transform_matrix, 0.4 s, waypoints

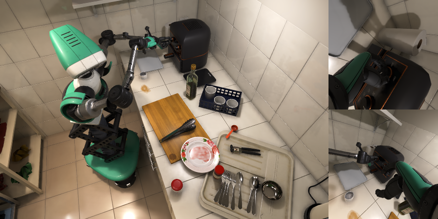R 406 235 343, -5 39 -92, 59 75 28, 54, tips 15 12 124, 24 81 125, 6 82 126, -10 40 66, -22 39 59. L 540 558 205, 94 35 0, 16 -43 89, 28, tips 15 -25 124, 23 -68 125, 6 -69 125, -10 -43 56, -22 -41 51. Base. Camera 572 -916 1123, -5 63 -77, 100 3 -4
right matrix: -0.804 0.592 -0.050 0.406 0.532 0.754 0.385 0.235 0.266 0.283 -0.922 0.343; gripper: 0.054; thumb: 0.015 0.012 0.124; index: 0.024 0.081 0.125; middle: 0.006 0.082 0.126; ring: -0.010 0.040 0.066; little: -0.022 0.039 0.059
left matrix: -0.311 0.163 0.936 0.540 0.831 -0.432 0.351 0.558 0.462 0.887 -0.001 0.205; gripper: 0.028; thumb: 0.015 -0.025 0.124; index: 0.023 -0.068 0.125; middle: 0.006 -0.069 0.125; ring: -0.010 -0.043 0.056; little: -0.022 -0.041 0.051
base: 0.000 0.000 0.000

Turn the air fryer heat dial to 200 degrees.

right matrix: -0.804 0.592 -0.050 0.406 0.532 0.755 0.384 0.236 0.265 0.283 -0.922 0.343; index: 0.023 0.081 0.125; middle: 0.006 0.082 0.125; ring: -0.010 0.040 0.065; little: -0.021 0.039 0.059
left matrix: -0.219 0.286 0.933 0.539 0.576 -0.734 0.360 0.560 0.788 0.616 -0.004 0.202; gripper: 0.014; thumb: 0.017 -0.043 0.119; index: 0.022 -0.061 0.124; middle: 0.006 -0.064 0.123
